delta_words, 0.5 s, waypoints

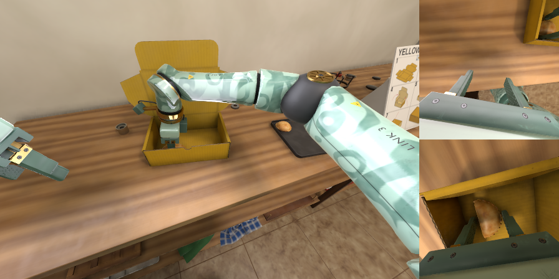R -124 348 315, -14 99 -2, -13 0 99, 56. L -297 207 129, -2 99 17, 100 3 -2, 70. Base. Camera 367, 0 70 71, 100 0 0

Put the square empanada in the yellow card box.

R right 9 up 76 away 1 cw 1 open 3 L right 1
